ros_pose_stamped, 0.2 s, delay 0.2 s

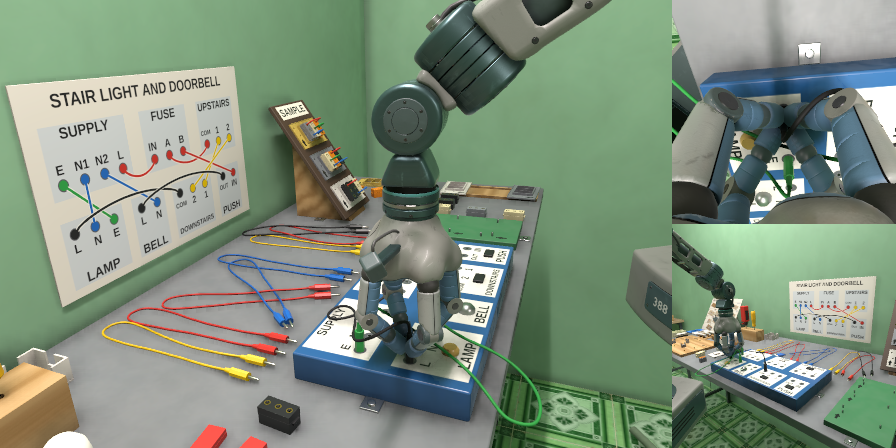R 487 -39 67, 1 0 -100, 9 -100 0, 4, tips 0 -12 153, 11 0 153, 0 11 152, -11 0 153. Base. Camera 651 449 396, -16 -93 -33, -98 18 -5
pose: {position: {x: 0.4872, y: -0.0385, z: 0.0672}, orientation: {x: -0.999, y: -0.047, z: -0.003, w: 0.001}}
gripper: {position: 0.0037}
thumb: {thumb_x: 0.0000, thumb_y: -0.0116, thumb_z: 0.1527}
index: {index_x: 0.0113, index_y: 0.0000, index_z: 0.1529}
middle: {middle_x: 0.0000, middle_y: 0.0111, middle_z: 0.1524}
ring: {ring_x: -0.0114, ring_y: 0.0000, ring_z: 0.1527}
base: {forward: 0.0000, left: 0.0000, turn_left: 0.000}

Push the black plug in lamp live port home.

pose: {position: {x: 0.4879, y: -0.0378, z: 0.0622}, orientation: {x: -0.999, y: -0.047, z: 0.001, w: 0.003}}
gripper: {position: 0.0134}
thumb: {thumb_x: 0.0000, thumb_y: -0.0220, thumb_z: 0.1571}
index: {index_x: 0.0215, index_y: 0.0000, index_z: 0.1571}
middle: {middle_x: 0.0000, middle_y: 0.0214, middle_z: 0.1565}
ring: {ring_x: -0.0217, ring_y: 0.0000, ring_z: 0.1569}
